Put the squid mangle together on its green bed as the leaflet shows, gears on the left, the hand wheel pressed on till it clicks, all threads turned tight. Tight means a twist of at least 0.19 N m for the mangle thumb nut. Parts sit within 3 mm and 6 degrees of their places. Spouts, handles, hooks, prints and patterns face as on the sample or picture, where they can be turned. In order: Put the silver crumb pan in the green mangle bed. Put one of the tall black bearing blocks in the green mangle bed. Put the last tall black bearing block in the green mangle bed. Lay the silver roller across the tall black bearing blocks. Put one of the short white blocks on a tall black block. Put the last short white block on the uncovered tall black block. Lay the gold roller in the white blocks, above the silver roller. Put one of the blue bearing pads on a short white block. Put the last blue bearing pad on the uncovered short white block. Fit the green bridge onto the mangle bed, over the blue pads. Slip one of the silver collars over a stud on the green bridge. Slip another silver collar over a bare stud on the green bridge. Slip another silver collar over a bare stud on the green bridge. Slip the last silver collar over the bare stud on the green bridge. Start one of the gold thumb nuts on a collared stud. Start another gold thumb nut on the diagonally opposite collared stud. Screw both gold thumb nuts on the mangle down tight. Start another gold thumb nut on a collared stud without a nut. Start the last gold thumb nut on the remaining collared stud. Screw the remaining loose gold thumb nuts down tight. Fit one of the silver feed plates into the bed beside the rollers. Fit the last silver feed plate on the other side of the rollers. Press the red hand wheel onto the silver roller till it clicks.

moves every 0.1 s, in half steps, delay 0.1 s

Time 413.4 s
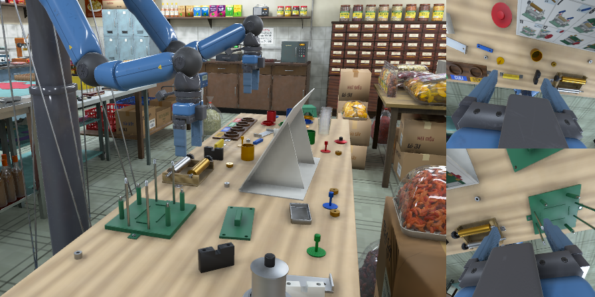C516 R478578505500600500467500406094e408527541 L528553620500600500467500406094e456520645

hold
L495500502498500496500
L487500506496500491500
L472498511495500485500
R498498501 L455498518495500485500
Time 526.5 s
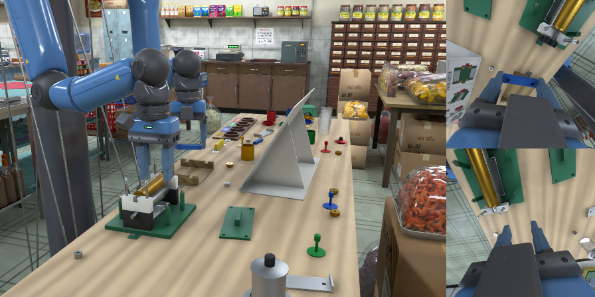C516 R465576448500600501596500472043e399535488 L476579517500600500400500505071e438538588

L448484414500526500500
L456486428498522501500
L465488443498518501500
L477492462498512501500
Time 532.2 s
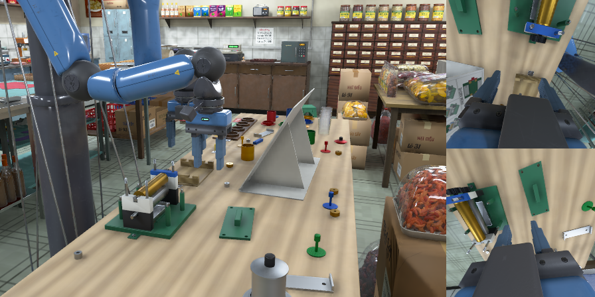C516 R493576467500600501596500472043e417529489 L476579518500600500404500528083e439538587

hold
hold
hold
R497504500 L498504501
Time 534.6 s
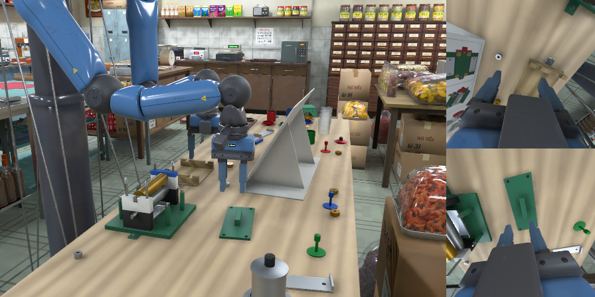C516 R508592469500600501599500484036e430536487 L490594542499600499400499506080e433552595

L558500594502472499500
L557500597502474499500
R500502500 L557502597502474499500
L557502597502472499500
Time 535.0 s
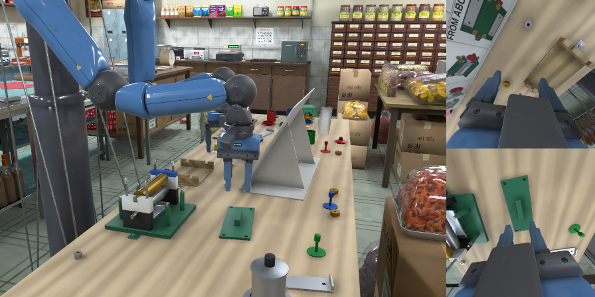C516 R510591469500600501599500486036e432535487 L502594562499600499401499485080e431552594

L555500598502472499500
L553500598503474500500
L548502601503474500500
L545502604502472499500
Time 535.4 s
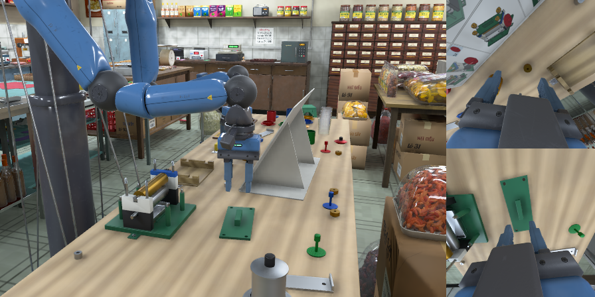C516 R510592469500600501599500486036e433535487 L514595584499600499406499465080e437552591

L539502606502472499500
L534502607502474499500
L533502608503474500500
L533502608503474500500
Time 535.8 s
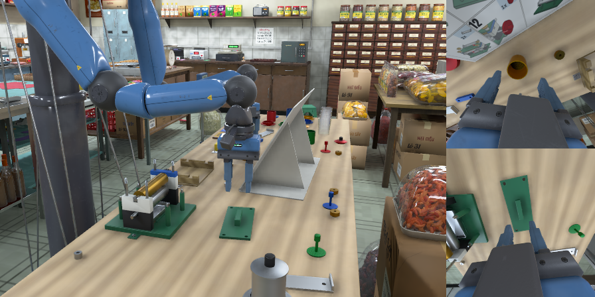C516 R510592469500600501599500486036e433535487 L523595606499600499415499447080e446552593

L534504607502472499500
L534504607502472499500
L533504608503474500500
L533504608502474499500
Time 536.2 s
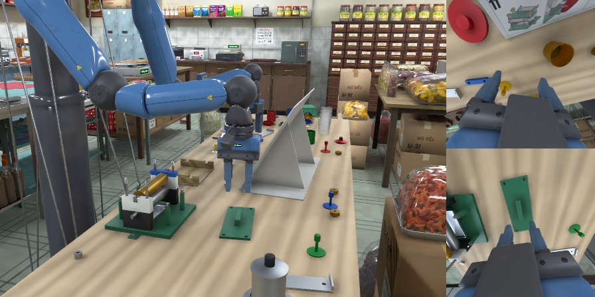C516 R510592469500600501599500486036e433535487 L530596630499600499428499431080e457550600

L532506603502474499500
L530508595502476499500
L524512579502480499500
L518514561502484499500
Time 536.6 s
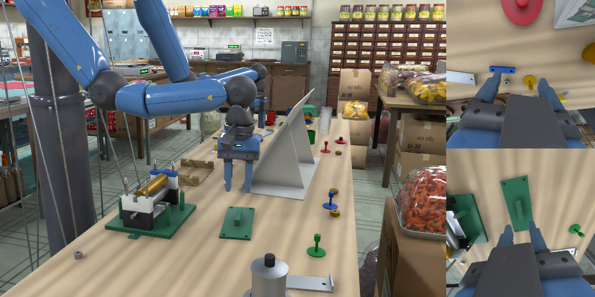C516 R510592469500600501599500486036e433535487 L536598649499600499440499420080e468544611

L511512539503490500500
L507506522503494500500
L504502509
hold
